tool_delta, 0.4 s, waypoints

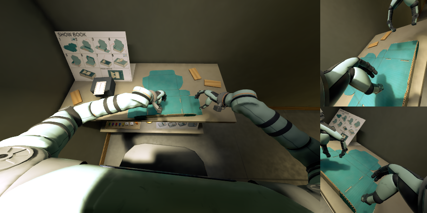R 199 485 286, -38 92 -2, -20 -6 98, 49, tips 13 9 105, 18 70 105, 3 71 106. L 7 515 303, 17 99 -2, -47 6 -88, 27, tips 13 -19 105, 18 -59 106, 4 -59 105. Base. Head 6 56. Camera 603, -1 88 47, 100 1 0

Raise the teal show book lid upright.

R481500488505506505501t500500500i500500500m500499500 L524528500506511468494t501495499i500505499m500503500 B500500500
